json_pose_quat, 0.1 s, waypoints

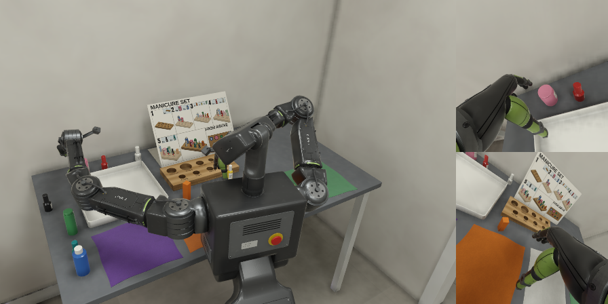R 295 9 185, 0 0 -100, 100 0 0, 96, tips 15 -12 123, 21 106 124, 4 106 125, -13 107 122, -28 104 102. L 662 533 116, 21 -8 -97, -91 -39 -16, 96, tips 15 12 123, 23 -106 124, 6 -106 125, -10 -40 66, -21 -39 59. Base. Camera -775 376 967, 81 -29 -51, -31 -95 5
{"right": {"position": [0.295, 0.009, 0.185], "rotation": [0.000, 0.707, 0.707, -0.001], "gripper": 0.096, "thumb": [0.015, -0.012, 0.123], "index": [0.021, 0.106, 0.124], "middle": [0.004, 0.106, 0.125], "ring": [-0.013, 0.107, 0.122], "little": [-0.028, 0.104, 0.102]}, "left": {"position": [0.662, 0.533, 0.116], "rotation": [0.024, -0.827, 0.551, -0.110], "gripper": 0.096, "thumb": [0.015, 0.012, 0.123], "index": [0.023, -0.106, 0.124], "middle": [0.006, -0.106, 0.125], "ring": [-0.010, -0.040, 0.066], "little": [-0.021, -0.039, 0.059]}, "base": [0.000, 0.000, 0.000]}

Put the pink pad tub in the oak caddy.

{"right": {"position": [0.295, 0.009, 0.184], "rotation": [0.001, 0.707, 0.707, 0.000]}, "left": {"position": [0.695, 0.525, 0.123], "rotation": [0.071, -0.834, 0.543, -0.075], "middle": [0.005, -0.106, 0.125], "little": [-0.020, -0.038, 0.061]}}
